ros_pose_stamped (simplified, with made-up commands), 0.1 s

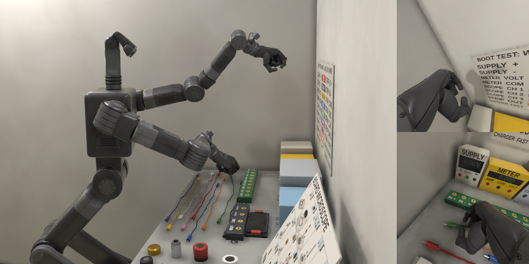R 494 150 780, 11 39 -91, 95 -32 -2, 8, tips 18 31 106, 18 63 107, 6 44 74, -10 40 66, -22 39 60. L 717 59 1255, 39 -16 -91, -88 -34 -32, 8, tips 17 -30 106, 18 -64 108, 7 -44 75, -10 -40 66, -21 -39 60. Base. Camera 246 -1486 1339, 7 98 -21, 100 -8 -5
right_pose: {position: {x: 0.4941, y: 0.1499, z: 0.7805}, orientation: {x: -0.794, y: -0.570, z: -0.165, w: 0.130}}
right_gripper: {position: 0.0077}
right_thumb: {thumb_x: 0.0176, thumb_y: 0.0307, thumb_z: 0.1061}
right_index: {index_x: 0.0177, index_y: 0.0631, index_z: 0.1074}
right_middle: {middle_x: 0.0061, middle_y: 0.0437, middle_z: 0.0744}
right_ring: {ring_x: -0.0098, ring_y: 0.0401, ring_z: 0.0660}
right_little: {little_x: -0.0216, little_y: 0.0391, little_z: 0.0597}
left_pose: {position: {x: 0.7172, y: 0.0590, z: 1.2549}, orientation: {x: -0.792, y: 0.571, z: -0.212, w: 0.049}}
left_gripper: {position: 0.0084}
left_thumb: {thumb_x: 0.0172, thumb_y: -0.0302, thumb_z: 0.1065}
left_index: {index_x: 0.0179, index_y: -0.0636, index_z: 0.1077}
left_middle: {middle_x: 0.0066, middle_y: -0.0436, middle_z: 0.0746}
left_ring: {ring_x: -0.0097, ring_y: -0.0401, ring_z: 0.0664}
left_little: {little_x: -0.0215, little_y: -0.0391, little_z: 0.0598}
base: {forward: 0.0000, left: 0.0000, turn_left: 0.000}

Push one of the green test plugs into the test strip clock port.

right_pose: {position: {x: 0.4949, y: 0.1461, z: 0.7798}, orientation: {x: -0.792, y: -0.574, z: -0.165, w: 0.126}}
right_gripper: {position: 0.0076}
right_thumb: {thumb_x: 0.0172, thumb_y: 0.0304, thumb_z: 0.1059}
right_index: {index_x: 0.0174, index_y: 0.0632, index_z: 0.1073}
right_middle: {middle_x: 0.0061, middle_y: 0.0436, middle_z: 0.0746}
right_ring: {ring_x: -0.0099, ring_y: 0.0396, ring_z: 0.0660}
right_little: {little_x: -0.0211, little_y: 0.0391, little_z: 0.0589}
left_pose: {position: {x: 0.7173, y: 0.0590, z: 1.2548}, orientation: {x: -0.792, y: 0.571, z: -0.212, w: 0.049}}
left_index: {index_x: 0.0179, index_y: -0.0638, index_z: 0.1077}
left_middle: {middle_x: 0.0066, middle_y: -0.0436, middle_z: 0.0747}
left_ring: {ring_x: -0.0098, ring_y: -0.0402, ring_z: 0.0666}
left_little: {little_x: -0.0213, little_y: -0.0391, little_z: 0.0600}
